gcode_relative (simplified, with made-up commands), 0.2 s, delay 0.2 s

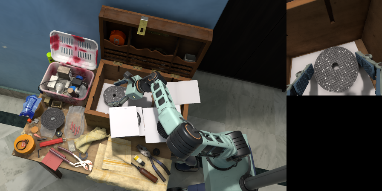R 542 -300 56, 65 -13 -75, -21 -98 -1, 109. Camera 538 290 1240, -11 -44 -89, -99 2 11

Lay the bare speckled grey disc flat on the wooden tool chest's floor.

G91 G1 X-0.1 Y0.8 Z-8.1 A0.0 B0.0 C0.0 S99.5
